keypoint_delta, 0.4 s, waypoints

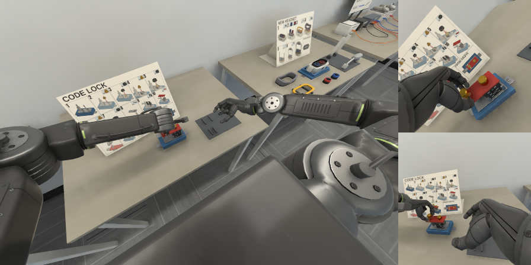R 81 429 378, -71 64 -28, -36 0 93, 32, tips 12 8 104, 12 70 105, 5 37 62, -8 34 55, -18 33 50. L -148 512 365, 0 100 0, 48 0 -88, 28, tips 13 -21 104, 20 -60 106, 4 -64 107, -8 -34 55, -18 -33 50. Base. Camera 623, 0 83 56, 100 0 0

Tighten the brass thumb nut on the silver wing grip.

R503501501502499495499499504t500500500m500500500r500500500l500500499 L480500513499500504501500494t500499500i500502500m501506498r500500500l500500500 B500500499
